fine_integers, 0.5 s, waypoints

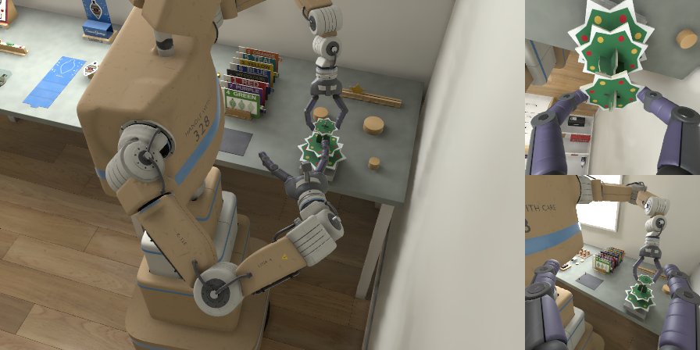R 329 -89 390, -36 93 -7, 93 36 5, 126, tips 0 -74 146, 0 74 147. L 388 221 177, 9 -40 -91, 97 23 0, 56, tips 0 37 146, 0 -36 146. Base. Camera 400 -906 1293, -11 63 -77, 98 17 0
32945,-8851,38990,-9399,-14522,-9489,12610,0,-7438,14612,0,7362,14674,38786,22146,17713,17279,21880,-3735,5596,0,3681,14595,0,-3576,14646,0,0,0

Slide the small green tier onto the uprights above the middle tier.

32916,-8860,39001,-9390,-14517,-9495,12610,0,-7436,14613,0,7360,14675,38764,22136,16154,17277,21870,-3726,4102,0,2652,14424,0,-2172,14373,7,12,0
